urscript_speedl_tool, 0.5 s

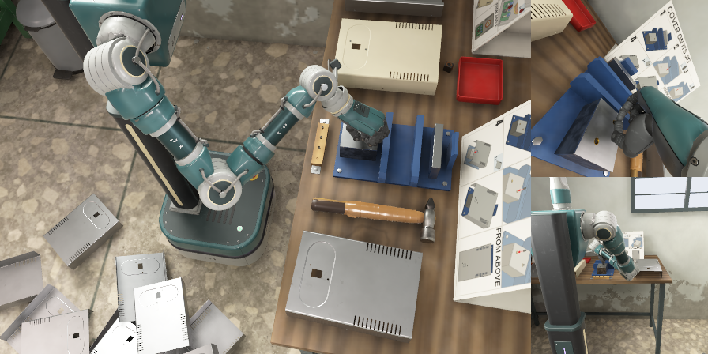R 113 1176 652, 6 96 -28, 97 -12 -19, 0, tips 18 37 106, 19 52 108, 7 45 63, -10 43 56, -22 42 51. Base. Camera 1244, -11 89 44, 99 12 0

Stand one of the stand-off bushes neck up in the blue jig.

speedl(in_tool([0.001, -0.001, 0.005, 0.00, 0.00, 0.00]), a=5)
rq_move(255)
set_thumb([0.000, 0.000, 0.000])
set_index([0.000, 0.000, 0.000])
set_middle([0.000, 0.000, 0.000])
set_ring([0.000, 0.000, 0.000])
set_little([0.000, 0.000, 0.000])
set_base([0.000, 0.000, 0.000])
